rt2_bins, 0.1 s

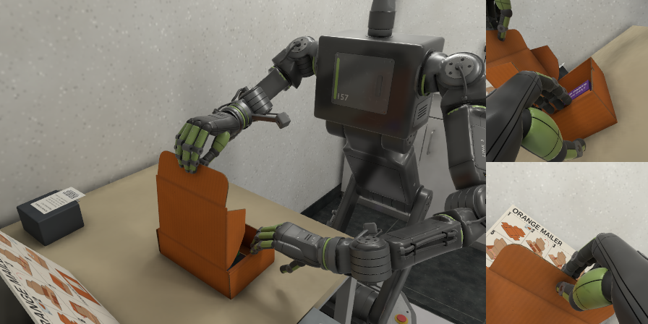R 611 -85 1062, 67 2 -74, 74 2 67, 0, tips 15 40 123, 20 52 125, 7 52 125, -12 54 122, -28 59 109. L 530 53 864, 8 -58 -81, -9 80 -59, 52, tips 15 -13 124, 21 -80 125, 4 -81 126, -13 -81 121, -28 -83 109. Base. Camera 1034 439 1402, -66 -61 -44, -67 74 -2

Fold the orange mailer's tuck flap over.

0 125 128 126 128 116 128 255 128 128 128 128 128 128 128 129 128 128 128 128 129 128 129 128 128 128 128 128 128 124 128 128 128 128 128 128 128 128 128 128 128 128 128 128 128 128 128 128
